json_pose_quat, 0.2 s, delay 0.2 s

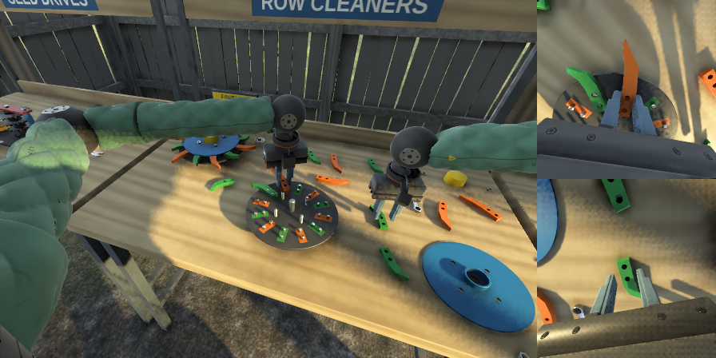R 662 -125 33, 0 0 -100, -20 98 0, 32. L 678 158 62, 0 0 -100, 50 -87 0, 19. Base. Camera 144 27 515, 74 25 -63, 31 -95 0
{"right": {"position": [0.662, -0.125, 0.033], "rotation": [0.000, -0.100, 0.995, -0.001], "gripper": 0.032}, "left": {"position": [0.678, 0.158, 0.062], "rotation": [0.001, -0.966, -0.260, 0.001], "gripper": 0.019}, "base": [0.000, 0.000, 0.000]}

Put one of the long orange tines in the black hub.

{"right": {"position": [0.662, -0.125, 0.015], "rotation": [0.000, -0.096, 0.995, -0.001]}, "left": {"position": [0.679, 0.158, 0.050], "gripper": 0.000}}
